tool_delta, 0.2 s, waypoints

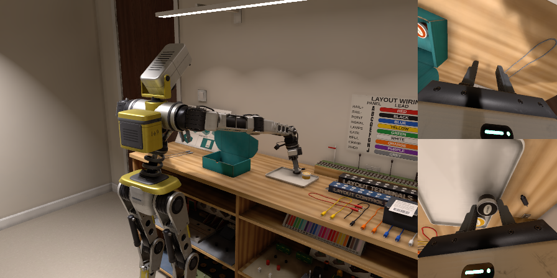R 470 609 1621, 24 97 -7, 29 0 96, 43. L -144 512 1875, 18 98 7, -80 10 59, 40. Base. Camera 647, 0 26 97, 100 1 0

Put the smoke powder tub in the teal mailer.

R497496464500500500490 L500500500 B500500500
